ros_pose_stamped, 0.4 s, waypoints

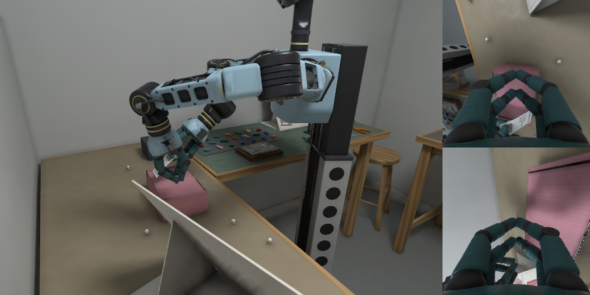R 481 221 169, 71 30 -64, -59 -26 -77, 0, tips 18 -5 131, 19 5 131, -19 4 130, -19 -7 130. L 457 350 163, -24 -11 -97, 88 39 -26, 0, tips 19 6 131, 19 -6 131, -19 -7 131, -19 6 131. Base. Camera 362 1050 521, -4 -93 -37, -100 3 1
right_pose: {position: {x: 0.4810, y: 0.2210, z: 0.1690}, orientation: {x: -0.758, y: 0.497, z: -0.234, w: 0.353}}
right_gripper: {position: 0.0000}
right_thumb: {thumb_x: 0.0184, thumb_y: -0.0055, thumb_z: 0.1306}
right_index: {index_x: 0.0186, index_y: 0.0055, index_z: 0.1307}
right_middle: {middle_x: -0.0186, middle_y: 0.0041, middle_z: 0.1299}
right_ring: {ring_x: -0.0186, ring_y: -0.0071, ring_z: 0.1300}
left_pose: {position: {x: 0.4574, y: 0.3503, z: 0.1629}, orientation: {x: -0.541, y: -0.830, z: 0.111, w: 0.071}}
left_gripper: {position: 0.0000}
left_thumb: {thumb_x: 0.0186, thumb_y: 0.0059, thumb_z: 0.1309}
left_index: {index_x: 0.0186, index_y: -0.0065, index_z: 0.1311}
left_middle: {middle_x: -0.0186, middle_y: -0.0070, middle_z: 0.1313}
left_ring: {ring_x: -0.0186, ring_y: 0.0055, ring_z: 0.1313}
base: {forward: 0.0000, left: 0.0000, turn_left: 0.000}

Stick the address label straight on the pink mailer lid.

right_pose: {position: {x: 0.4760, y: 0.2212, z: 0.1490}, orientation: {x: -0.758, y: 0.496, z: -0.235, w: 0.352}}
right_thumb: {thumb_x: 0.0184, thumb_y: 0.0074, thumb_z: 0.1243}
right_index: {index_x: 0.0186, index_y: -0.0129, index_z: 0.1207}
right_middle: {middle_x: -0.0186, middle_y: -0.0109, middle_z: 0.1219}
right_ring: {ring_x: -0.0186, ring_y: 0.0095, ring_z: 0.1212}
left_pose: {position: {x: 0.4577, y: 0.3509, z: 0.1618}, orientation: {x: -0.541, y: -0.831, z: 0.112, w: 0.070}}
left_thumb: {thumb_x: 0.0186, thumb_y: 0.0016, thumb_z: 0.1299}
left_index: {index_x: 0.0186, index_y: -0.0010, index_z: 0.1285}
left_middle: {middle_x: -0.0186, middle_y: -0.0018, middle_z: 0.1292}
left_ring: {ring_x: -0.0186, ring_y: 0.0001, ring_z: 0.1291}
